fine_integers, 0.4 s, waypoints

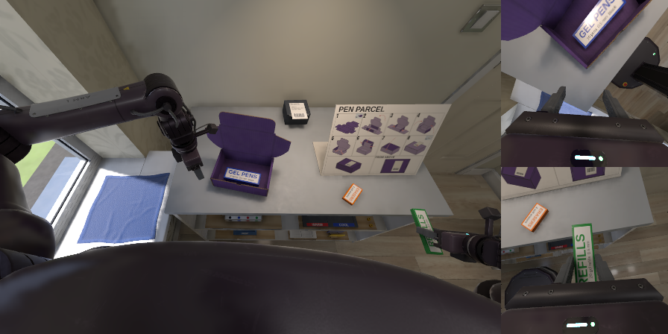R 286 -551 892, 47 -1 -88, -2 -100 0, 39. L 431 214 953, 0 0 -100, -87 -50 0, 71. Base. Camera 123 5 1487, 52 4 -86, 8 -100 0
28646,-55098,89197,30420,-249,7635,3920,43123,21444,95308,-27165,15736,26,7122,0,0,0

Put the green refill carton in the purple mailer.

28671,-55150,89174,30430,-252,7588,3672,43101,21405,95324,-27155,15732,22,7122,1160,1944,-291
